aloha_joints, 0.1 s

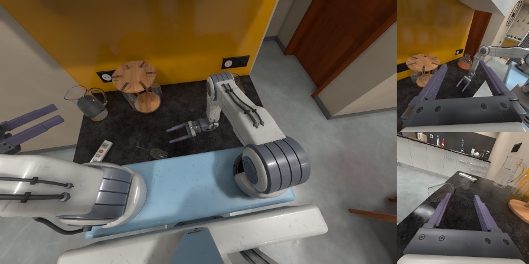R joints -6 99 83 89 81 -10, 592 88 875, -13 98 -15, 98 15 14, 55. L joints 79 25 127 49 99 40, 492 324 1293, 60 -79 -16, -72 -61 32, 80. Torso joints 890. Camera 222 -10 1611, 45 -7 -89, -16 -99 0
[1.370, 0.432, 2.223, 0.850, 1.736, 0.692, 1.00, -0.100, 1.725, 1.454, 1.549, 1.417, -0.180, 0.69, 0.890]

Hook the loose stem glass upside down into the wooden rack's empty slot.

[1.370, 0.432, 2.223, 0.850, 1.736, 0.692, 1.00, -0.137, 1.653, 1.425, 1.425, 1.344, -0.200, 0.69, 0.890]
